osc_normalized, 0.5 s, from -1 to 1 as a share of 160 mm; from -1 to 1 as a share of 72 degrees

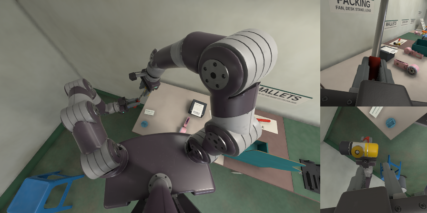R 373 33 412, 9 37 -92, -88 -40 -25, 36. L 423 99 228, 18 -98 -1, -97 -18 -14, 20. Base. Camera 7 -6 907, 47 -6 -88, -12 -99 0

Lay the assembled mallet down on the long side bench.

[0.145, -0.094, 0.134, -0.028, -0.029, 0.013, 0.23, 0.319, -0.068, -0.148, 0.197, 0.043, 0.352, 0.99, 0.000, 0.000, 0.000]
